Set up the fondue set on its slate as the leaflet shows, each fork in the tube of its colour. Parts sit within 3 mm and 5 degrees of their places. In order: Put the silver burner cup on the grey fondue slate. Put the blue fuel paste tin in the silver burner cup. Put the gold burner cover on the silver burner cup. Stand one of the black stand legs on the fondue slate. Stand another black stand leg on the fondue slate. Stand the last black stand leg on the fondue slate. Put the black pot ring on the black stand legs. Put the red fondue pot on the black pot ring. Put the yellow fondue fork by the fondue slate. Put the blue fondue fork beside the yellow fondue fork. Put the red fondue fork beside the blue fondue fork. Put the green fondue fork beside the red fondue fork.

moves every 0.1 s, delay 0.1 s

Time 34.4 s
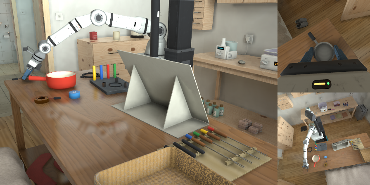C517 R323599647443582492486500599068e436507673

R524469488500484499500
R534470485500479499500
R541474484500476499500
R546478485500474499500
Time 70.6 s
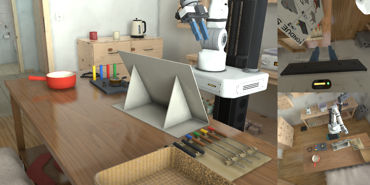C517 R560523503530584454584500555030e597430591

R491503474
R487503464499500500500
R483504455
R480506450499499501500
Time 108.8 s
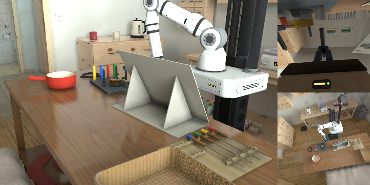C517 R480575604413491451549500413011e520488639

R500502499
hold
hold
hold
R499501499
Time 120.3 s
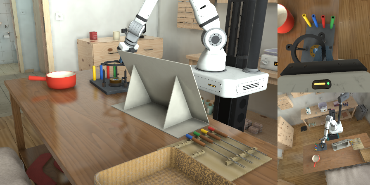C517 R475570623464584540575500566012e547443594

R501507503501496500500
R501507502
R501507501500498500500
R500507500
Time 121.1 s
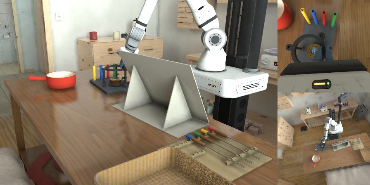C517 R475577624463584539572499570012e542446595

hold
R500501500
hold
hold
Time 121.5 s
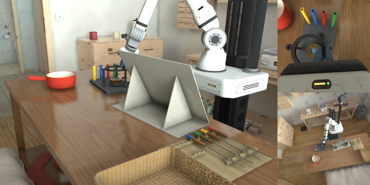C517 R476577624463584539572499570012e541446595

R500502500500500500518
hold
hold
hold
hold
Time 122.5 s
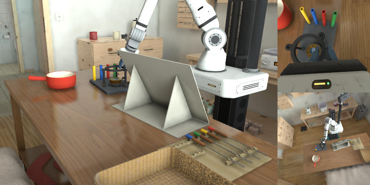C517 R475577624463584539572499570030e541446595

R493486498500497500500
R485482495499494500500
R472481492499492500500
R460483490499490500500
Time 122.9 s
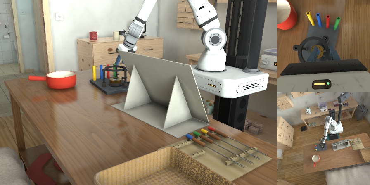C517 R471571623461584537568500574040e544444595

R451489488499489500500
R447494486499489500500
R445498485499490500500
R445499486499491500500
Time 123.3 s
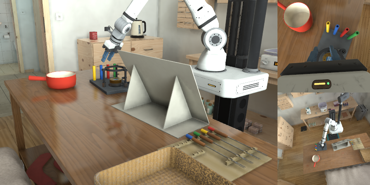C517 R450567618456585529556500583040e539447594

R445501487500492500500
R446502486500492500500
R445503486499492500500
R445504487499492500500
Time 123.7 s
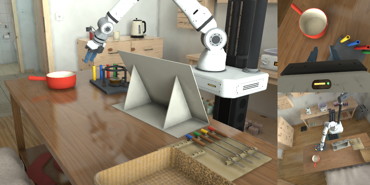C517 R426568612454586523545501589040e527457593

R446506487500492500500
R447507486500491500500
R447510486499490500500
R449513487499490500500
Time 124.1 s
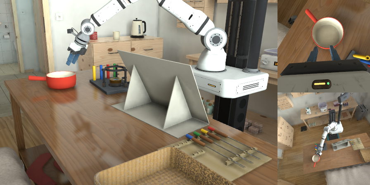C517 R400571606452587515532502595040e510477592

R455515488500490500500
R462515490500490500500
R474513493500492500500
R485510497500495500500
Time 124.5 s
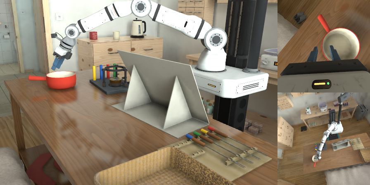C517 R384577601452587508520502598040e502493592

R494504499500497501500
hold
hold
R500500500
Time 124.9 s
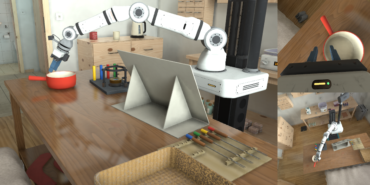C517 R382579601451587506516502599040e499500592

R500501500
R500504499
R501508499
R501514498500501500500
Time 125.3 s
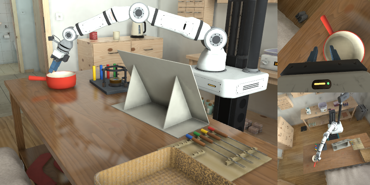C517 R382581601451587506516502599040e499501592

R501518499
R500521499
R500520500500501500500
R500519500
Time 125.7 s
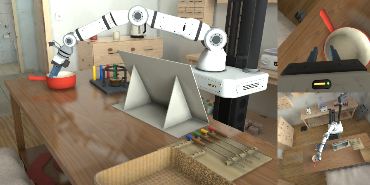C517 R382589600451587507518502598040e498505592

R500517500
R500513500
R500509500
hold
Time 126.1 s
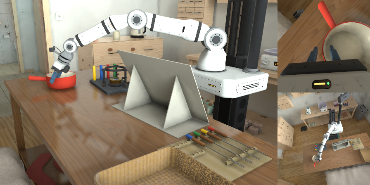C517 R382595600451587507518502598040e497509592

hold
hold
hold
R500500500500500500460
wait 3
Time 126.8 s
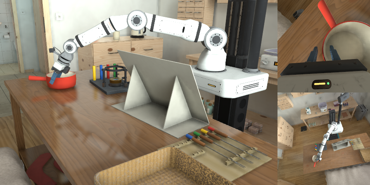C517 R382595600451587507518502598039e497510592

hold
hold
hold
hold
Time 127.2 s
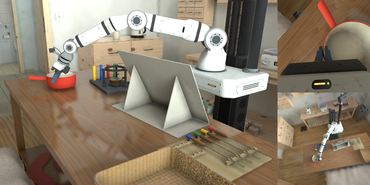C517 R382595600451587507518502598005e497510592

R501499501
R501497501
R501493501
R504485501502498499500
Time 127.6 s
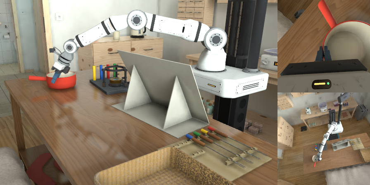C517 R382595600451587505518504598004e497509592

R508475501502496500500
R514465502503491502500
R523459503503486502500
R531461504503482501500
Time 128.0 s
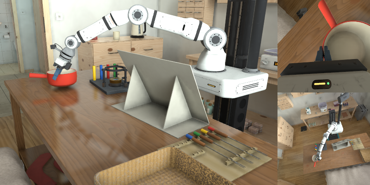C517 R386587600451587499507505600004e501495595

R537465506504481501500
R540470506504480501500
R541471507504480501500
R542473508504480501500
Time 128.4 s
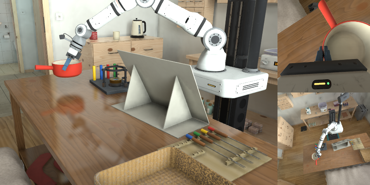C517 R402575601454587484477506597004e511476600

R543474508504480502500
R543475508503479502500
R544477509503479502500
R544479509503479502500
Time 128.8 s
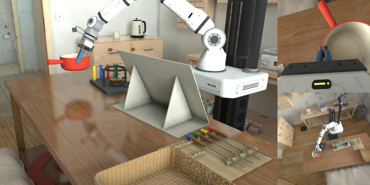C517 R418567603460587473451505587004e519466603

R544479508503479503500
R545480509502479503500
R545481509501479503500
R546483509501479503500
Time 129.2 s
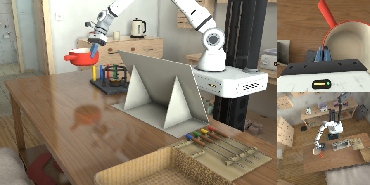C517 R439560607472587460423505564004e531455608

R546484509501479503500
R547485509501478503500
R546486510501478503500
R547488510501478503500
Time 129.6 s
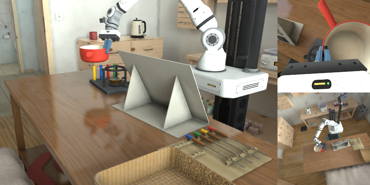C517 R459555610486587453407504536004e540449610

R547490509500479502500
R545494508499480502500
R540498507499482502500
R530502505500487502500
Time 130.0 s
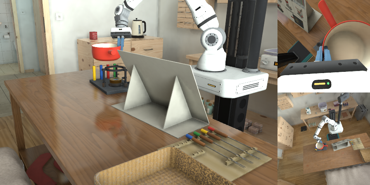C517 R479553613502587451400505505004e546446611

R519505503500492502500
R510505502499496503500
R503503502
R500500501
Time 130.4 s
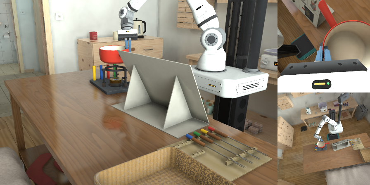C517 R486556614508587452400506494004e547446611

R500497500
R500496500498500504500
hold
R500495501498500504500
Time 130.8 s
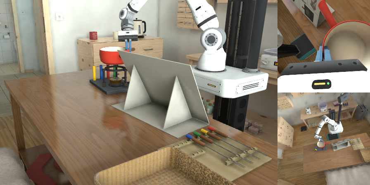C517 R487557614507587451400505494004e546446611

hold
hold
hold
hold
R499496500499500504500
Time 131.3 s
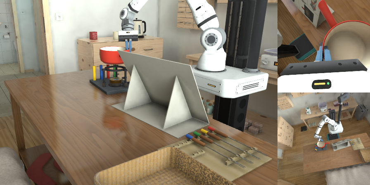C517 R487557614507587451400505494004e547446611

R499495500
R500495500
hold
hold
hold
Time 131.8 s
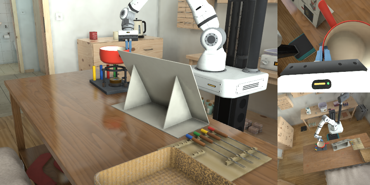C517 R486557614506587451400504494004e547445611

R501498499
R502501498499500502500
R502504497
R501506497498500502500
R501506497
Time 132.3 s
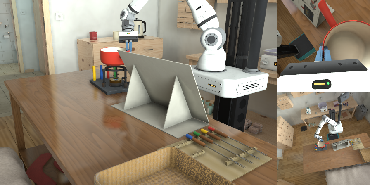C517 R487559613507587451400505494004e545446611

R501505498498500502500
R500505499
R500504500
R500502501
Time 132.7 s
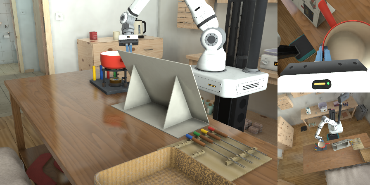C517 R487563612508587451400506494004e544448612

R500500500
hold
hold
R500502500501500499526
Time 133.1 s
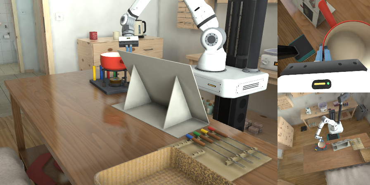C517 R487564612507586450400505494004e543448613

hold
hold
hold
hold
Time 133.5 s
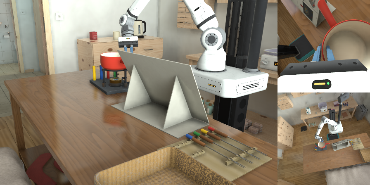C517 R487565612508587451400506494027e542449613

hold
hold
hold
R500496500
R501492499
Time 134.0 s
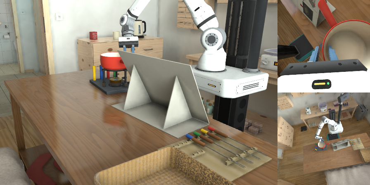C517 R487565612508587451400506494030e542449613

R501484499500500499500
R501477498500499498500
R506473493502497496500
R515474486505495493500
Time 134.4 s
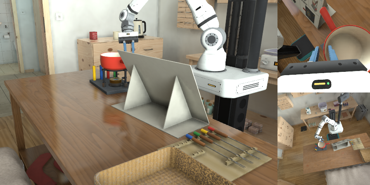C517 R489556611512587452401509493030e547445609

R526479477508494490500
R534485470510493489500
R537490464511492490500
R538494461511492492500
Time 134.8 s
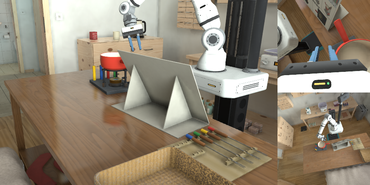C517 R502549599529590467404525485030e556439599

R538498460510493494500
R537500459510494496500
R536500458510494498500
R535501458509494499500
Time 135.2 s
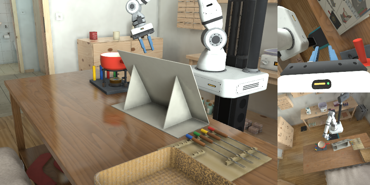C517 R517548581537592485408534481030e567434588

R535502458508495499500
R534503457507495500500
R533504456507495501500
R533505456507495502500
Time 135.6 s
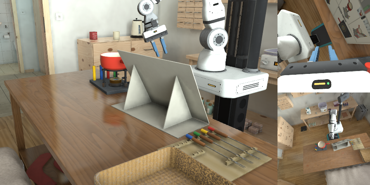C517 R530549565537593498409536478030e574433584

R532505455506495502500
R531505455505495503500
R531507454504495503500
R531507454504495504500
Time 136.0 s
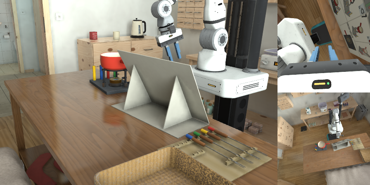C517 R545552543532594512410534474030e580432577

R529508453504495504500
R528509453503495504500
R528510452502495504500
R527510452502494505500
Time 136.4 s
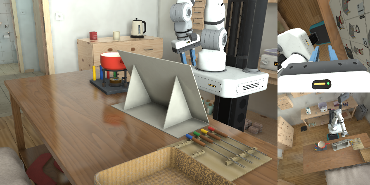C517 R557556523523595520410529468030e580434566

R525512451502494505500
R524513450501495505500
R522515450500494505500
R521517450499494506500
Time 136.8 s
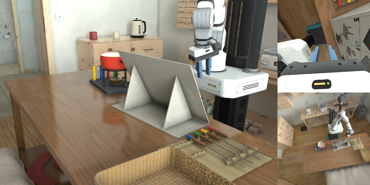C517 R566560505514596525411523462030e581437554

R518519449499494506500
R514521449499494506500
R510525450498494506500
R506528450497494505500
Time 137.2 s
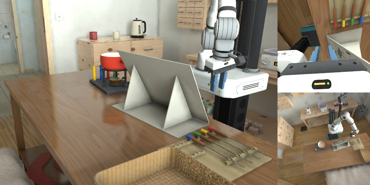C517 R573570481501597525413513452030e585448532

R499532452496495505500
R492535456495495505500
R488535463495496504500
R486533469496497503500
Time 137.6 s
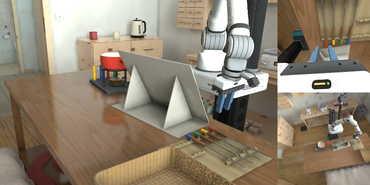C517 R571584463492598520416504445030e585461517

R486525479496498503500
R489517487
R494508495
hold
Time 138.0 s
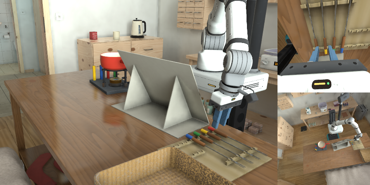C517 R567592457490598516417501444030e583467511

hold
R500500500
hold
R500504500
R500508501
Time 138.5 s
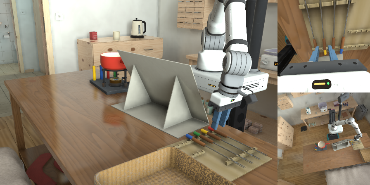C517 R567593457489598516417500444030e583468511

R499515502
R497520502
R497520501
R498517501
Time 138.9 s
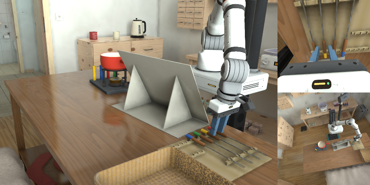C517 R566600457490598516417501444030e582472508

R499513501
R500509501
R500504500
hold
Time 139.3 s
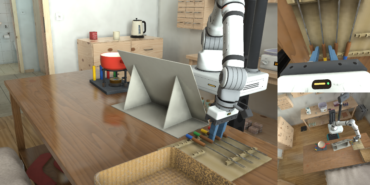C517 R566605458490598516417500444030e582475506

hold
R500500500500500500470
hold
hold
hold
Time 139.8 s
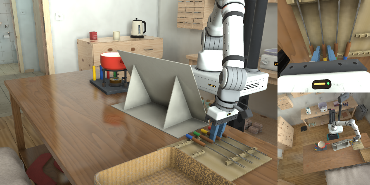C517 R566605457490598516417500444014e582475506

hold
hold
R500498500
R500495500
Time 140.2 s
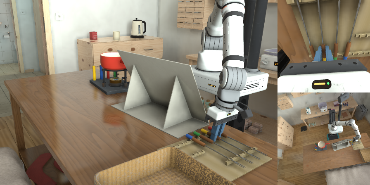C517 R566604457490598516417500444012e582474506

R501488500500501500500
R502480499499503500500
R505470499498507499500
R507460499496513499500
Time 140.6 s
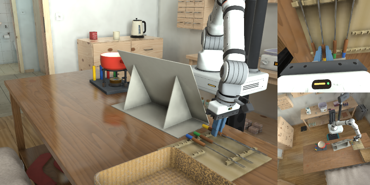C517 R567596457491598515414500448012e583469510

R508453501495519499500
R507448504494524498500
R504447508492528497500
R499448515492530497500
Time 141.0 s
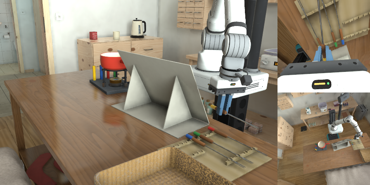C517 R569578458496600508403498475012e584459519

R494451521492530497500
R489455525492530496500
R484459530492530496500
R480463534492529496500
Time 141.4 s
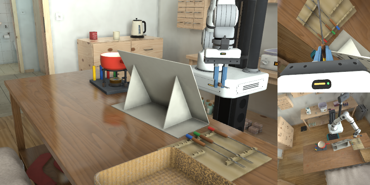C517 R566557467501600496402502520012e584444539

R478467536492528496500
R476470538492527496500
R474474540492526496500
R472477541493526496500
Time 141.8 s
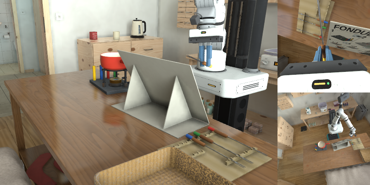C517 R555542486503598480422515561012e586433568

R471479542493525495500
R471481542493524495500
R470483543493523496500
R469485544493522496500
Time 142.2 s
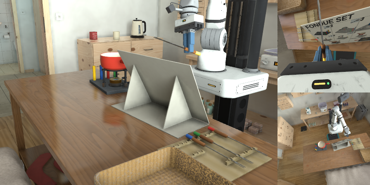C517 R545534502501595470447526581012e591431582

R469487544493522495500
R469488544493522495500
R468489544493521495500
R468491545492521494500
